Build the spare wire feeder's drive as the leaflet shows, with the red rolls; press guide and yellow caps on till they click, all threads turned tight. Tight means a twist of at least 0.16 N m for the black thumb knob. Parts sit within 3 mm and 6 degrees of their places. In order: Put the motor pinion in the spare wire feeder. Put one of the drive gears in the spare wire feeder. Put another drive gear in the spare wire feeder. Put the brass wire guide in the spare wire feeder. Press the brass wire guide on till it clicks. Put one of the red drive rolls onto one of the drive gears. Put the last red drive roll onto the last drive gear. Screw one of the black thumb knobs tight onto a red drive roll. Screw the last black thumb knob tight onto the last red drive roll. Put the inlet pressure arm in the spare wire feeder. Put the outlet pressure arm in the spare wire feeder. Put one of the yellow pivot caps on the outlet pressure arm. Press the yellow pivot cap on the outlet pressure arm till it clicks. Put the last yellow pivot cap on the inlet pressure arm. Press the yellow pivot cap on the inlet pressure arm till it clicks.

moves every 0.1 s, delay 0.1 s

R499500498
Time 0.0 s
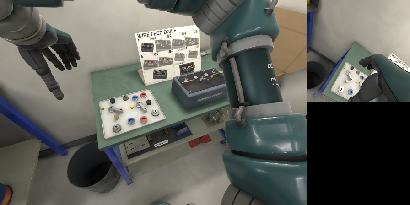C547 R442547314499600500464500593096t515488623i521606624m504606625r487607622l472604602e529509319

hold
Ri501500500r500489501l500498501
Ri502500500m501500500r500458494l502476507
Ri502500500m502500500r502437467l506446496
Rm502500500r503450448l507439468
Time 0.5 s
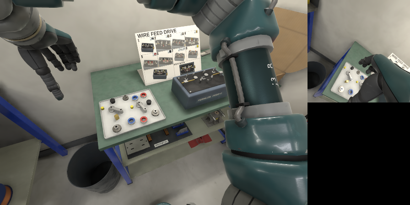C547 R442547314499600500464500593096t515488623i523605624m505606625r487576620l473589608e529509319

Rl505462455
Rl501489465
Rl500500486
Rr500501495l501500495
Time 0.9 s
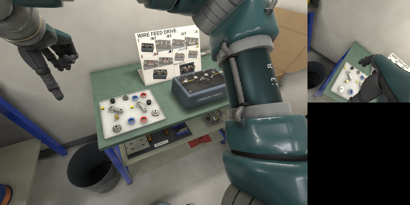C547 R442547314499600500464500593096t515488623i523606624m506606625r490539571l478538564e529509319

R500497499l501501497
R500490499r500500498l501500498e500491500
R500481499r500500499l500501499e500482500
R499474498e500476500
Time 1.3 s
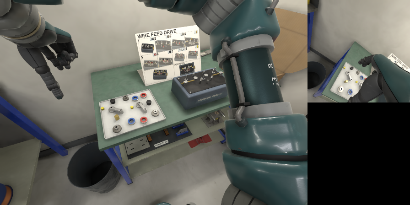C547 R442546314499600500464500593096t515488623i523606624m506606625r490540567l479538560e529510319

R499474498e500477500
R499477498e500478500
R499484498e500482502
hold
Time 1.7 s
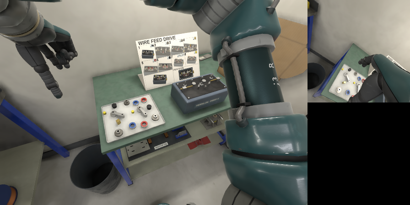C547 R442546314499600500464500593096t515488623i523606624m506606625r490540566l479539560e529510319

hold
hold
hold
hold
hold
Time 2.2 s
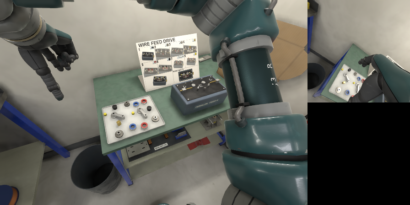C547 R442547314499600500464500593096t515488623i523606624m506606625r490540566l479539560e529509319

R499500499
R499501501500499500500
R497504503500497500500e499512507
R496507506500495500500e498521512
R495510510500494501500e498530516
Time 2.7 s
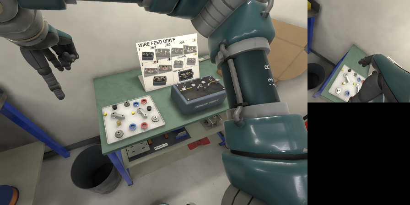C547 R441548315499600500462500592096t515488623i523606624m506606625r490540566l479539560e529511320

R495512514500493501500e499535517
R496516517500493501500e499543518
R497519519500493501500e500547517
R498522523501494502500e502551515
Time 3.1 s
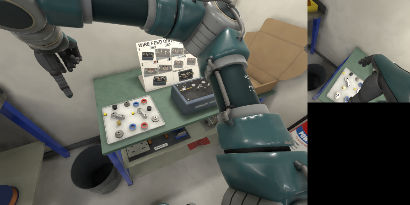C547 R440553322498600500453500588096t515488623i523606624m506606625r490540566l479539560e528524326

R501524525501495502500e504556513
R505527527e503558509
R508529528500498501500e506558506
R510532528501499500500e506556501
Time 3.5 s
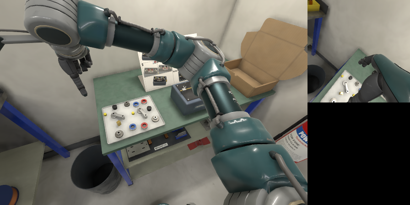C547 R441563333496600500448498586096t515488623i523606624m506606625r490540566l479539560e529546332

R513532527501500499500e507552498
R515532524501502498500e509546496
R516530521500503498500e508541494
R514524516500502498500e507532494
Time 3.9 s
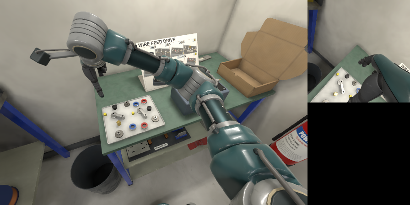C547 R447576344497600500449499586096t515488623i523606624m506606625r490540566l479539560e532567331

R511520511500502498500e506526494
R508514507e503519495
R504507503
R501503500
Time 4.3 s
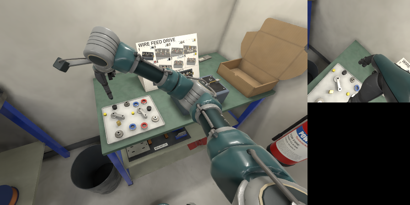C547 R451584349499600500451500587096t515488623i523606624m506606625r490540566l479539560e535578329

R500500499
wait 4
R499499498
R499499497
hold
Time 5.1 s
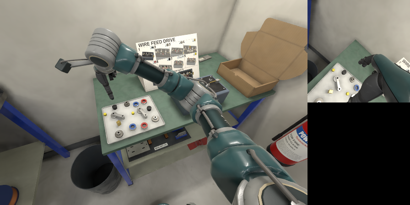C547 R452584349499600500451500587096t515488623i523606624m506606625r490540566l479539560e535579329

R499499498500500499500
hold
hold
R502497509t500502500i500495501m500498500
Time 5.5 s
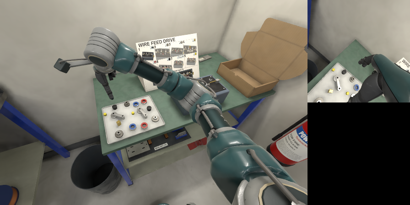C547 R451584349500600500451500587096t515488623i523606624m506606625r490540566l479539560e535579329

R506495521500499500500t500507501i500490501m500493500
R509496533t500512501i500486501m500488500
R510502537501498501500t500514501i501488500m500488500
R508519532501497500500t500511500i501489500m500488500
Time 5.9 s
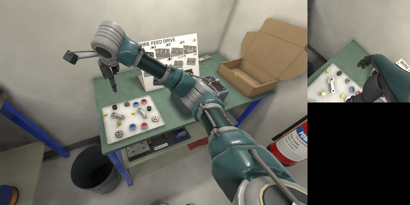C547 R454583359500600499450501587083t515497624i523593626m506597625r490540566l479539560e537577329

R506538523501497500500t500510500i500489500m500488500
R504550516500497500500t500512500i500488500m500488500
R504551514500497501500t500513500i500489500m500488500
R505551514501497500500t500511500i500495500m500490500
